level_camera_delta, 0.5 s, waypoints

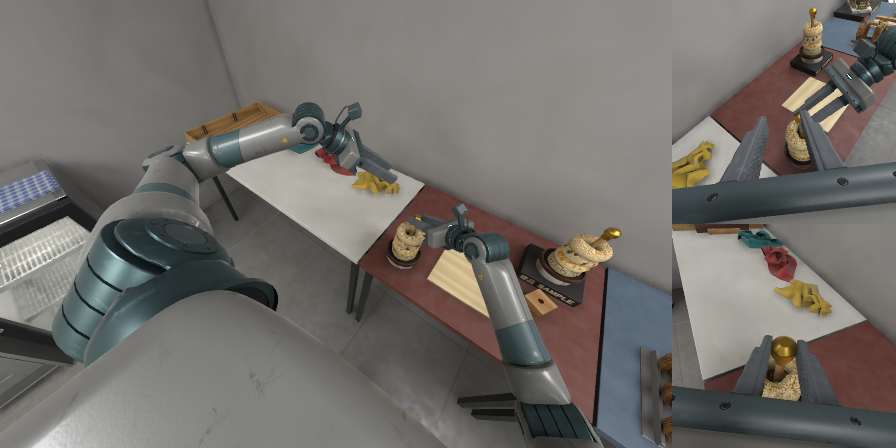R 273 576 492, -27 54 80, 95 0 31, 32. L 150 401 517, 81 58 7, 9 0 -100, 44. Base. Camera 810, 0 77 63, 100 0 0

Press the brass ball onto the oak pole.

R500498501497500499490 L501501502500500500500 B500500500
